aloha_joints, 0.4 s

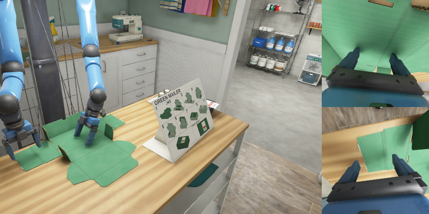R joints 23 9 84 5 -91 -24, 470 -358 49, 7 7 -100, -3 100 7, 94. L joints -28 29 45 27 -62 -71, 518 -122 20, 1 -46 -89, 100 2 0, 88. Torso joints 818. Base. Camera 1361 -560 711, -56 67 -48, 74 67 8
[-0.493, 0.498, 0.787, 0.472, -1.088, -1.240, 0.93, 0.399, 0.156, 1.467, 0.091, -1.593, -0.420, 1.00, 0.818, 0.000, 0.000, 0.000]

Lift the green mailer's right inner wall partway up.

[-0.498, 0.528, 0.679, 0.484, -1.023, -1.276, 0.94, 0.388, 0.202, 1.337, 0.077, -1.553, -0.413, 1.00, 0.817, 0.000, 0.000, 0.000]
